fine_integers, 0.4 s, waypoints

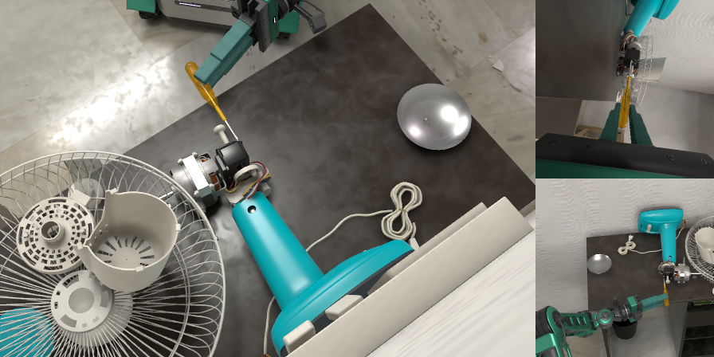R 944 184 50, 88 -46 -7, 6 -3 100, 19. Camera 1404 372 901, -34 -6 -94, -17 98 0
94409,18432,5048,14546,8842,8217,1935

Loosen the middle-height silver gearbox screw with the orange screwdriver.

94267,18051,5337,19543,9827,7982,0
